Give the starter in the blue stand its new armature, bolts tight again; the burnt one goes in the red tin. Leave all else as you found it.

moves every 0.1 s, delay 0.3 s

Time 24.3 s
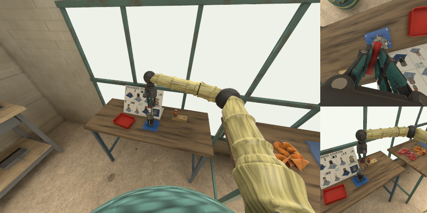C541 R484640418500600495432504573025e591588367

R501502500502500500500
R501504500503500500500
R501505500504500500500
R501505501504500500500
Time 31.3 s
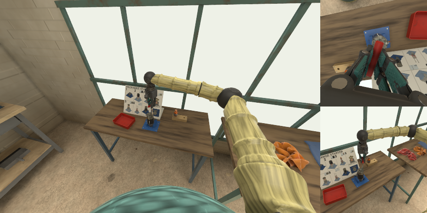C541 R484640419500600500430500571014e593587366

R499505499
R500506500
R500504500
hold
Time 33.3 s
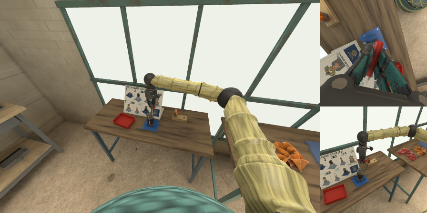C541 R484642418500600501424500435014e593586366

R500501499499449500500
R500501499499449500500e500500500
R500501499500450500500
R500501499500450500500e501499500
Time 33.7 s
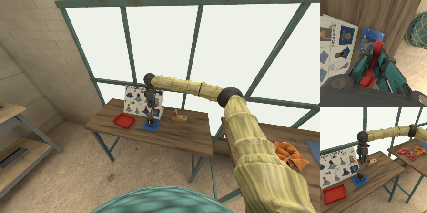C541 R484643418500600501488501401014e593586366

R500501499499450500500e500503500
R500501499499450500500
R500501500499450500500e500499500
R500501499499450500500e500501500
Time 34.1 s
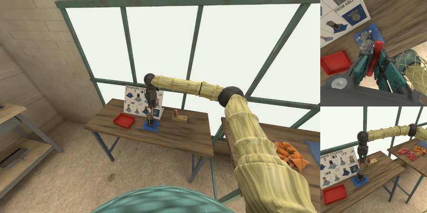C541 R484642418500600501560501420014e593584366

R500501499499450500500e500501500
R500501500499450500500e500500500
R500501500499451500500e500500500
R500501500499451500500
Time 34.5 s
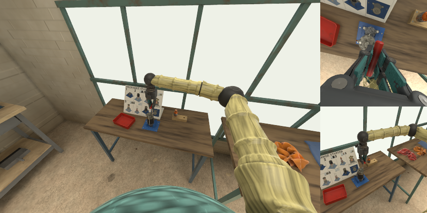C541 R485642418500600501599500483014e593584366

R500501500500450500500
R500499500500460500500
R499495500500483499500
R499492499499506499500
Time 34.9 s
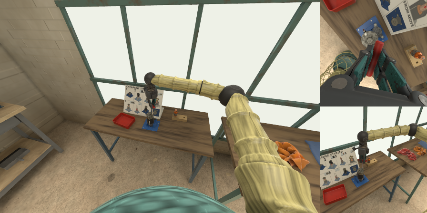C541 R485641419500600501584500554014e593582366

R500493499500524500500
R500496499500536500500
R500499499500545500500
R499500500500550500500
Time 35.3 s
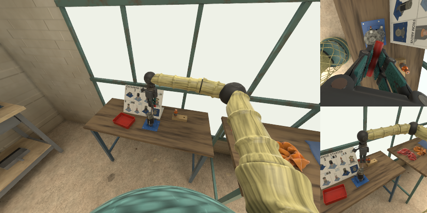C541 R485640418500600500565500576014e593579366

R499499500500551500500
R499499499500551500500
R500499499500552500500
R500499499500552500500
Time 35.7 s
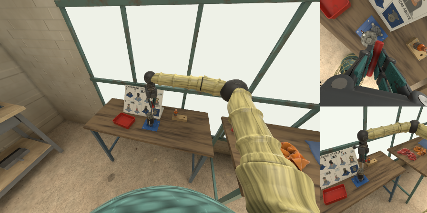C541 R485639418500600500598500522014e593574366

R499500499500552500500
R499500500501551500500e503545502
R499499500500551500500
R502503501500557500500
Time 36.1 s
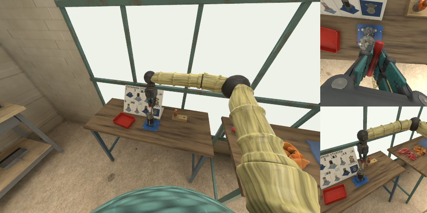C541 R484639418500600500585500447014e592569366

R500500501500555500500
R498499499500552500500
R498499499500551500500
R500499500500551500500
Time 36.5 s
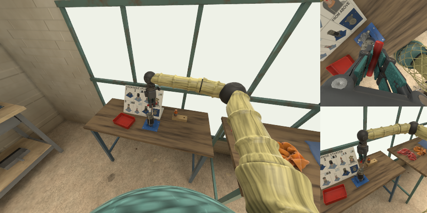C541 R484640418500600500524500403014e593579366

R501499501500552500500
R500500500500552500500
R499499500500551500500
R499499500500551500500
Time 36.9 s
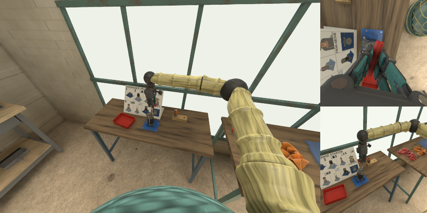C541 R484640418500600500449500414014e592573366

R500499501500551500500
R500500500500551500500e505556502
R500500500500552500500
R503503501500558500500
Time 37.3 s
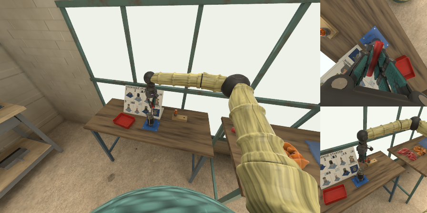C541 R484640419500600500403500475014e592567366

R502499502500557500500
R500498499500553500500
R499499498500552500500
R501501499500542500500
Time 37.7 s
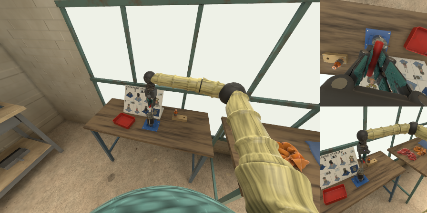C541 R484640418500600500413500549014e592579366

R501503501500521500500
R500504500
R499505499
R499505499
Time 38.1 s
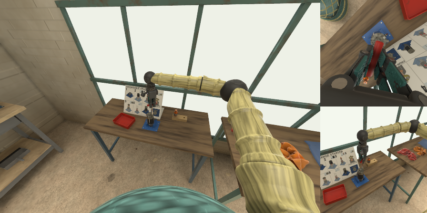C541 R484640419500600500468500595014e593575366

R500503499500500500500
hold
R500501500
hold
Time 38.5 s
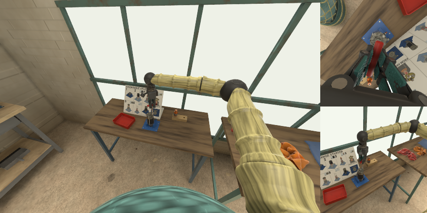C541 R484642419500600500473500596014e592575366

hold
hold
hold
R500501500500479500500e500500500
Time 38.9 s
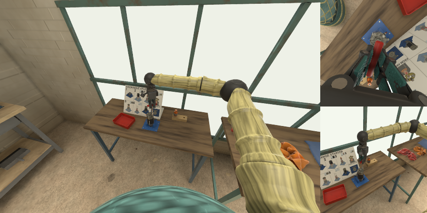C541 R484642419500600500473500596014e592575366

R499500500500458500500e500501500
R499500500500451500500e498503501
R499500500500450500500e498503501
R499500499500450500500e500502500
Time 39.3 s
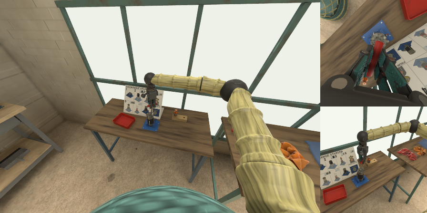C541 R484642419500600500453500589014e592575366

R499500499500450500500e500502500
R499500499500450500500e500502500
R499500499500450500500e501504500
R499500499500450500500
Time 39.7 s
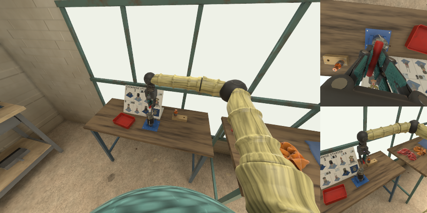C541 R484641419500600500406500533014e592575366

R499500499499450500500e500502500
R499500499500450500500
R499500499500450500500e500502500
R499500499499450500500e500503500
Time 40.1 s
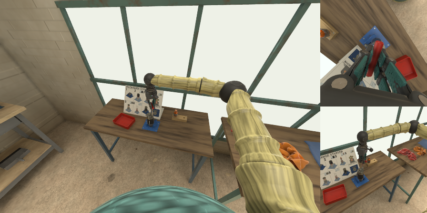C541 R484642419500600500409500459014e592577366

R500500499500450500500e501504500
R500500499499450500500
R500500499499450500500e500502500
R500500499500450500500e501506500
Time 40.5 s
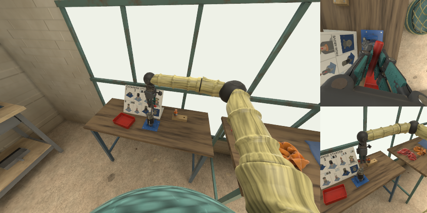C541 R484642418501600500462501408014e592577366

R500500499500450500500
R500500499499450500500e500500500
R500500499499450500500e500502500
R500500499499450500500e500502500
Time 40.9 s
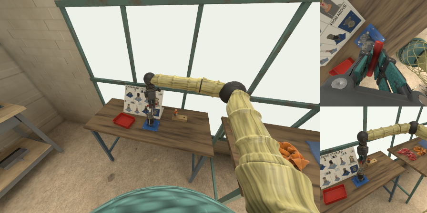C541 R484642418500600501535501406014e593578366

R500500499499450500500e501503500
R500500499499450500500
R500500500499450500500e500501500
R500501500499450500500e500505500
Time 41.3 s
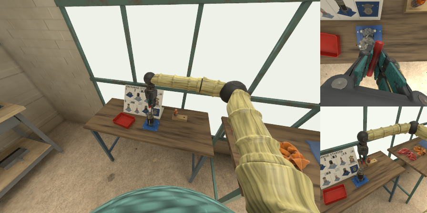C541 R484641418500600501590500456014e593577366

R500500500499450500500e500504500
R500500500499450500500e500502500
R500500500500450500500
R500498500500461500500e500499500
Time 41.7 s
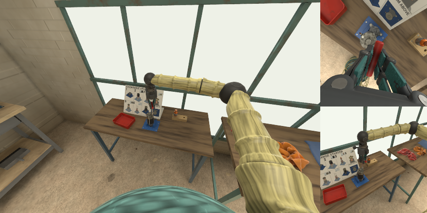C541 R485642418500600501596500529014e593579366

R500494500499484500500
R500492500499506500500
R500493499500524500500e500496500
R500497498501536500500e501501500
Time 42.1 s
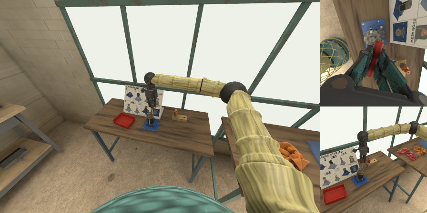C541 R485640419500600501561500579014e593578366

R499499499500545500500
R499501499500550500500e500500500
R499500499500551500500
R500500499500551500500e500500500
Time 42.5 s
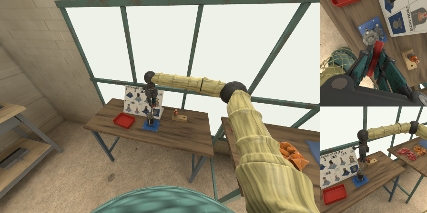C541 R485639418500600500587500549014e593578366

R500498500500551500500
R499500499500551500500e499498500
R499499500500552500500e500501500
R499500500500552500500
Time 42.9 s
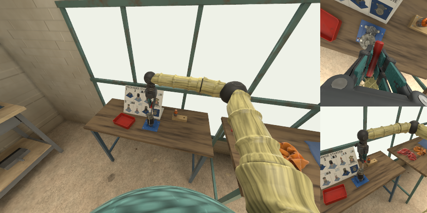C541 R485640418500600500597500474014e593577366

R499498500500552500500e500498500
R499501499500552500500
R499500500500551500500e499498500
R499499500500551500500e499499500
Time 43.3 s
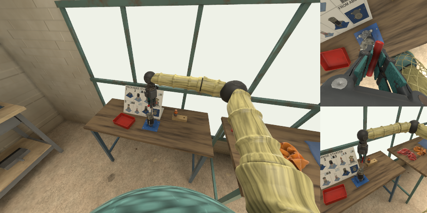C541 R484640418500600500551500414014e593577366

R499499500500552500500e500501500
R499498501500552500500
R500500500500552500500e500498500
R500500500500551500500
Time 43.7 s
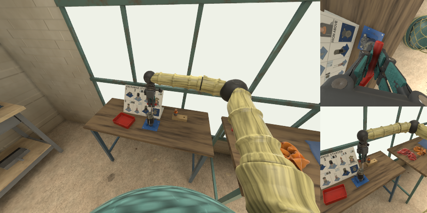C541 R484638418500600500476500403014e593575366

R500500500500551500500e500500500
R500499501500551500500
R500501500500552500500e500499500
R500499500500552500500e500499500
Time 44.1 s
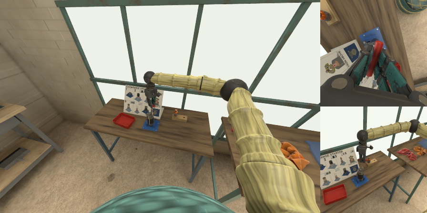C541 R484639418500600500415500448014e592574366

R500500500500552500500e500500500
R500500500500552500500
R500500500500552500500e499496500
R500498500500551500500e500500500
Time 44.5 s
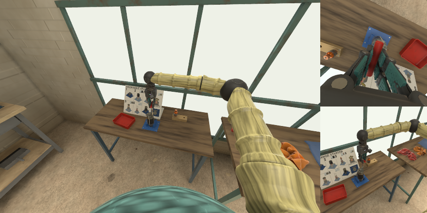C541 R484639419500600500403500523014e592574366

R501499500500551500500
R501500500500542500500e500498500
R500502499500522500500
R500505499
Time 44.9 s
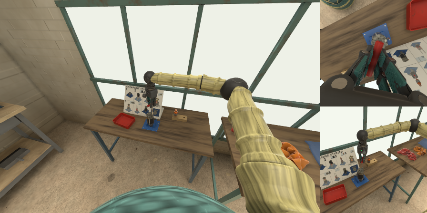C541 R484639419500600500447500585014e592573366

R500505500
R500505500500500500500
hold
hold
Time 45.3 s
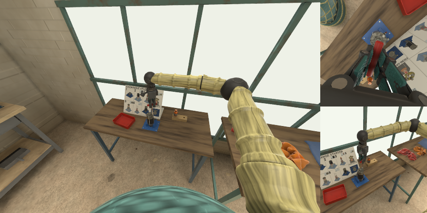C541 R485641419500600500473500596014e592573366

R499500499500479500500e500501500
R499500499500458500500e500502500
R499500499500451500500e500502500
R499500500500450500500e499505501
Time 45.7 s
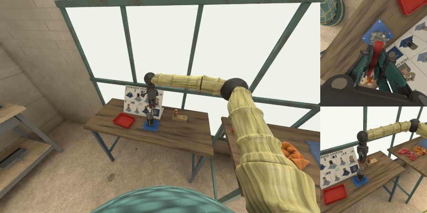C541 R484641419500600500470500595014e592573366

R499500500500450500500
R499500499499450500500e500503500
R499500499500450500500
R499500499500450500500e500502500
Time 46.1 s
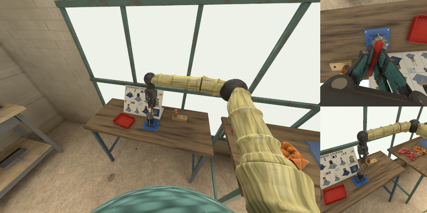C541 R484642419500600500413500550014e592575366

R499500499500450500500e501505500
R499500499500450500500
R499500499500450500500e500501500
R499500499500450500500e501506500
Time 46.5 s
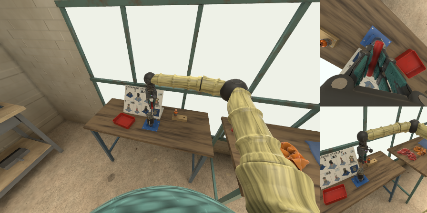C541 R484641419500600500403500477014e592575366

R499500499500450500500
R500500499499450500500e500501500
R500500498500450500500e501506500
R500500498500450500500
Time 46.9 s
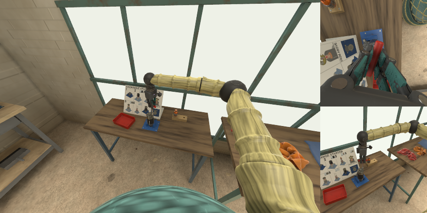C541 R484642418500600501445501417014e592577366

R500500499499451500500e500500500
R500500499499451500500e500503500
R500500499499450500500e501505500
R500500499499450500500
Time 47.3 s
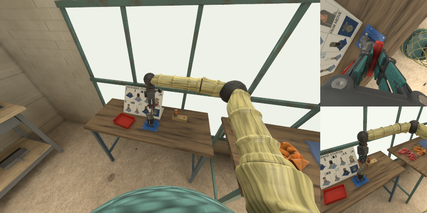C541 R484642418500600501517501401014e593577366

R500500499499450500500e500501500
R500500499499450500500e500504500
R500500500499450500500e500503500
R500500500499450500500e501504500
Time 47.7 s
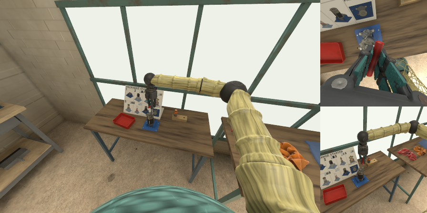C541 R484642418500600501579501439014e593577366

R500500499499450500500
R500500500499450500500e500502500
R500501500499450500500
R500500500499450500500e500503500
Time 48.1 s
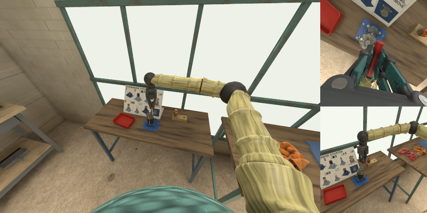C541 R484642418500600501599500510014e593579366

R500498500500460500500
R500494499500483500500
R500492499499506500500e500498500
R500494499499524500500e500500500
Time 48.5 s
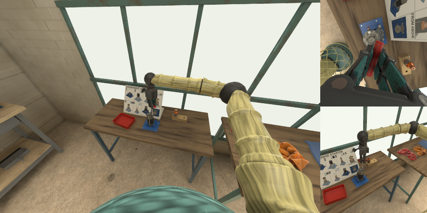C541 R485642418500600500567500574014e593579366

R499498500500537499500e499499500
R499499500500545499500
R499499499500549500500e500497500
R500499499501551500500e503501499
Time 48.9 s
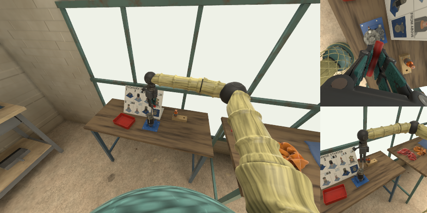C541 R485640418500600500578500563014e593578366

R500500499501552500500
R499499499500552500500e499497500
R499499499500551500500e500501500
R499499500500551500500
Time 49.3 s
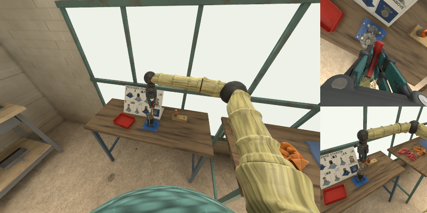C541 R485640418500600500600500493014e593578366

R499499500500551500500e499495500
R499501499500552500500e499499500
R499499500500552500500e500501500
R499499501500552500500
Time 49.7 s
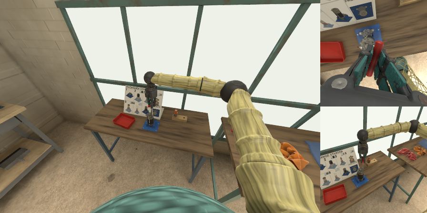C541 R484640418500600500567500425014e593576366

R499500500500552500500e499497500
R499499500500551500500e500501500
R500500500500551500500
R500500501500551500500e499496500
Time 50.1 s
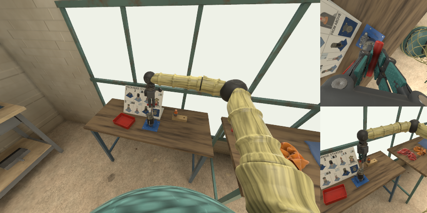C541 R484640418500600500495500400014e592575366

R500500500500552500500e500501500
R500499500500552500500
R500499500500551500500e500497500
R500500499500551500500
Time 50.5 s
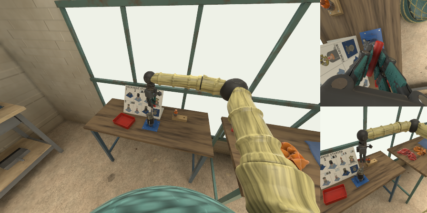C541 R484639418500600500426500432014e592573366

R500500500500552500500e500499500
R500499501500552500500
R500500500500552500500e499497500
R500499500500551500500e499497500
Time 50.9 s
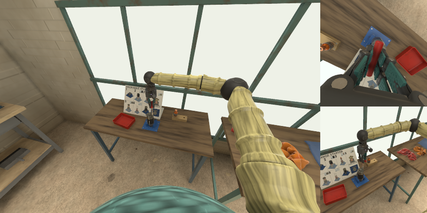C541 R484639418500600500400500503014e592573366

R500500499500551500500e500499500
R500499500500551500500e502497499
R500501500500542500500
R500502500500522500500
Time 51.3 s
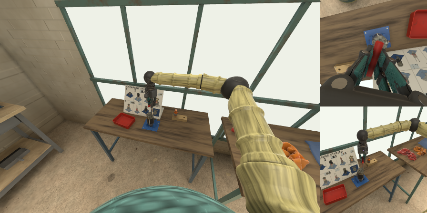C541 R484639419500600500431500573014e592571366

R500503499e501504500
R500505499
R500505500
R500503500
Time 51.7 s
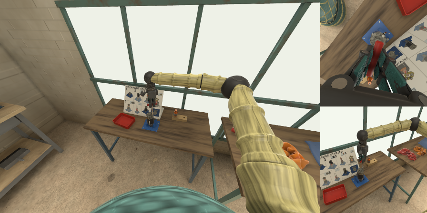C541 R484640419500600500473500596014e592570366

hold
hold
R499500500500479500500e500501500
R499500500500457500500e500502500
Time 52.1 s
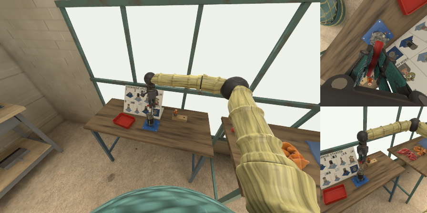C541 R484641419500600500473500596014e592572366

R499500500500449500500e501505500
R499500499500449500500
R499500499500449500500e501504500
R499500499500449500500
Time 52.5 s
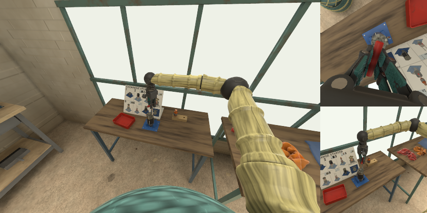C541 R484641419500600500437500578014e592572366

R499500500500448500500e500503500
R499500499500448500500e501506500
R499500499500449500500
R499500499499449500500e500501500
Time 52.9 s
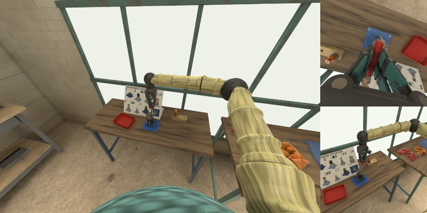C541 R484642419500600500401500511014e592573366

R499500499500449500500e501506500
R499500499500449500500
R499500499499449500500e500502500
R500500499499448500500e501506500
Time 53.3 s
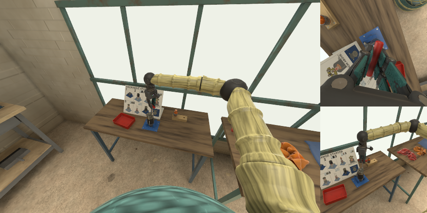C541 R484641419500600500421501438014e592574366

R500500498500449500500
R500500499499448501500e501503500
R500500499499449500500
R500500499499449500500e501505500
